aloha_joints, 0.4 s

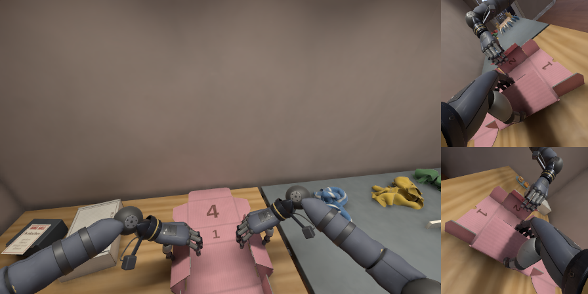R joints 27 46 -30 97 92 -77 -63, 467 -205 102, 1 14 -99, 5 99 14, 67, tips 15 9 125, 21 91 125, 4 91 125, -12 92 122, -28 93 108. L joints 58 36 -76 94 97 -52 -50, 477 29 102, 0 -15 -99, 5 99 -15, 69, tips 15 -7 124, 21 -91 126, 4 -91 125, -12 -91 121, -28 -92 108. Torso joints 749. Base. Head -12 30. Camera 136 -18 687, 85 -18 -49, -21 -98 0
[1.012, 0.632, -1.320, 1.644, 1.689, -0.909, -0.867, 0.72, 0.015, -0.007, 0.124, 0.021, -0.091, 0.126, 0.004, -0.091, 0.125, -0.012, -0.091, 0.121, -0.028, -0.092, 0.108, 0.469, 0.801, -0.518, 1.690, 1.601, -1.343, -1.101, 0.70, 0.015, 0.009, 0.125, 0.021, 0.091, 0.125, 0.004, 0.091, 0.125, -0.012, 0.092, 0.122, -0.028, 0.093, 0.108, 0.749, 0.000, 0.000, 0.000, -0.207, 0.519]

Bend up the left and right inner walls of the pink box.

[1.001, 0.628, -1.316, 1.630, 1.703, -0.905, -0.889, 0.67, 0.015, -0.011, 0.125, 0.021, -0.091, 0.126, 0.004, -0.090, 0.125, -0.012, -0.092, 0.121, -0.028, -0.092, 0.108, 0.463, 0.793, -0.517, 1.671, 1.612, -1.341, -1.121, 0.68, 0.016, 0.011, 0.125, 0.021, 0.091, 0.125, 0.004, 0.091, 0.125, -0.012, 0.092, 0.122, -0.028, 0.094, 0.108, 0.749, 0.000, 0.000, 0.000, -0.207, 0.519]
